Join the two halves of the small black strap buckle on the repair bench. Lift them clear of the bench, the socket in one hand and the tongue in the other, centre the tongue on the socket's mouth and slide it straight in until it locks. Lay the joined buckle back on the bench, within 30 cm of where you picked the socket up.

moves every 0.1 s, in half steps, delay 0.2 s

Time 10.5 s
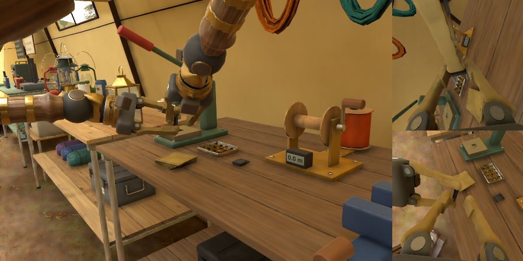C514 R493533425475565572596523513029e527454323 L491536427595525517493574434033e374513376

R549538530484544492500e457514582 L484454477506498488500
R549540533485546491506 L482440471508500484500
R549538530485546491500 L479426466508500481500
R549538530485544491504 L478418462510500477500
R549536530485544491500 L478412459510500474500
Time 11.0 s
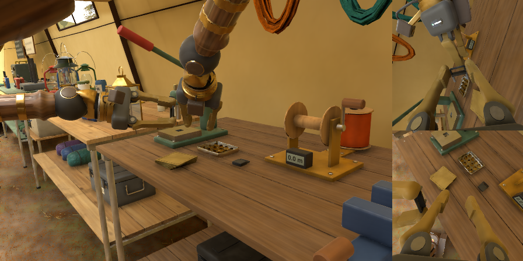C514 R504539431499572569597518482036e525455328 L490529425597517518499577436033e369513378

R549534530485546491504 L477410457510500474500
R549534530485546491500 L477410457510500474500
R547534532485544491505 L477410454510498474500
R547534532487544490500 L478412456510498474500
R546542530488542491503 L480416458510500477500
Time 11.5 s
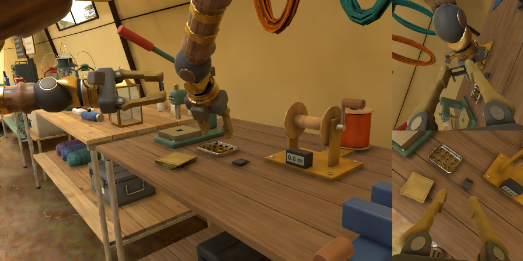C514 R515546439525579557586509450047e513456343 L485513418598499519513580441033e360513381

R543556530489538493500 L482424461510500480500
R537564525492528496500 L485438464508500484500
R527562515495516496500 L488448469506500488500
R518546504 L493462472504500492500
R508524497
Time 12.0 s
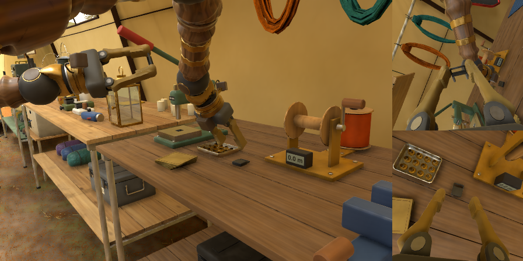C514 R525558447542581541570500428052e502469356 L481500413597483519525580446033e355514381

L498482481
R498498491502500499500
R498496491
hold
hold
hold
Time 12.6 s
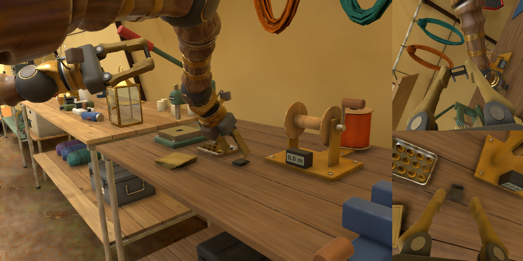C514 R526563448543581540569499427052e500476358 L481497412596480519527580446033e354514381

hold
L499486483
hold
hold
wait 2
R504504502
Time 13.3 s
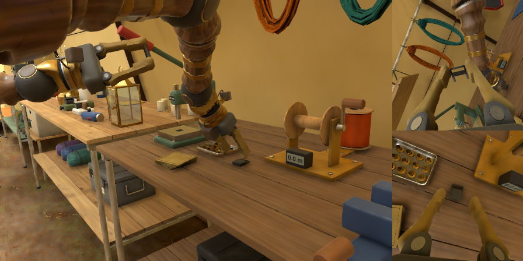C514 R527563448543581540569499427052e501476358 L481497412596480519527580446033e354513381

R510514510502500499500
R517526515
R517528512
R513526507
R512522499500500500500
R505514491
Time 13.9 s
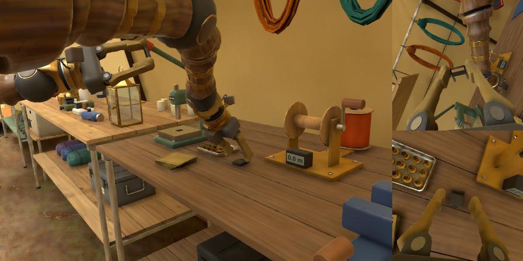C514 R530568453543581539568499427052e498488361 L481497412596480519527580446033e354513381

R501504484
hold
R495498481502500499460
R495498481500502497460
R497498480500502497490
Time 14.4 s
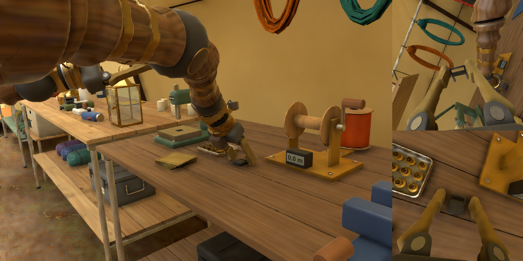C514 R532570454542582539568500427052e496493361 L481497412596480519527580446033e354513381

R495496481500500497490
R494496479499500498490
R491498482499500498462
R494496479
hold
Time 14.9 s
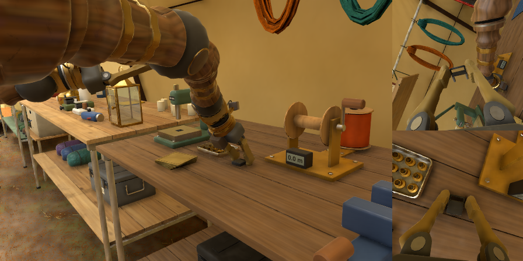C514 R532570455542582539568500427033e496493361 L481497412596480519527580446033e354513381

R494496479502500499500
hold
hold
hold
hold
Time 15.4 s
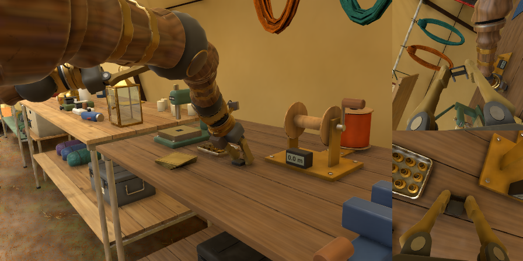C514 R532570455542582539568500427032e496494361 L481497412596480519527580446033e354513381

R475492474497496500500 L506488485
R484456477502498499500 L512486486
R477428470502496509500 L519484485
R474402470505496519500 L523482484
R463408465503494533500 L531480484
R460420468501492540500 L537480486
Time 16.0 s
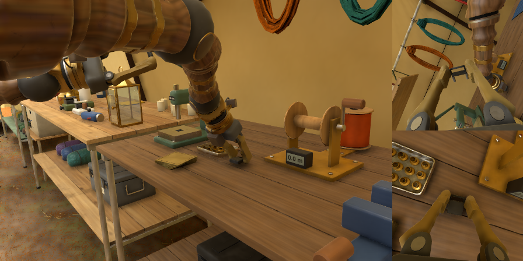C514 R530564453540582540569502428032e502482358 L483496412596480519527580446033e357513381

R458428469500488546500 L543480487
R461430470501488547500 L547480489e575532467
R461430470501488547500 L547480492503498500500e579532461
R462430471501488547500 L543484497
R459432471500488548500 L532492508
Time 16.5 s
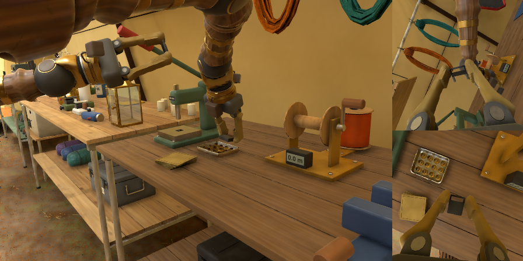C514 R522549448511590543570523432032e515473348 L492494412596480519527580446033e368515378

R462434471500488548500 L522502516501498502500
R462434471500488548500 L512508519
R462434471501488547500 L505510516
R461434470501488547500 L498508514
R462434471501488547500 L495504509498498501500
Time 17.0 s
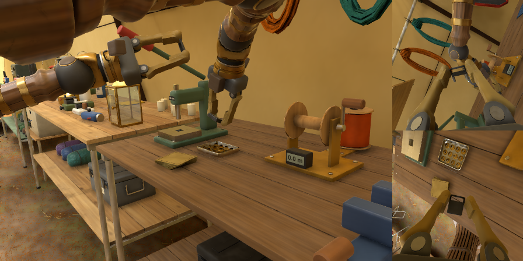C514 R515537444480588542564544437032e521474342 L499495415596480519527581448033e377519372

R461434470500488548500 Le519496492
R461434470500488548500e481544530
R461432470501490547500e482544532
R461432470501490547500e479546532
R463432468500490546500e475538532
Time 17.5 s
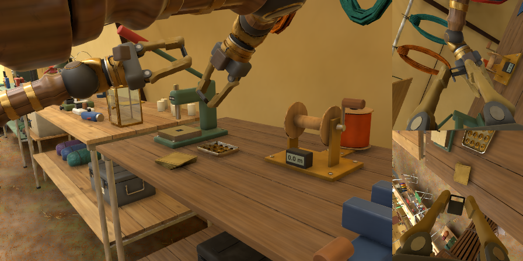C514 R506522438445574539549566443032e526479338 L499497418596481519527580447033e380520370

R464434470500488543500e470534539
R469446473500490536500e468528540
R476460478501492527500e467522539
R483476485499496516500e466518541
Re465512540
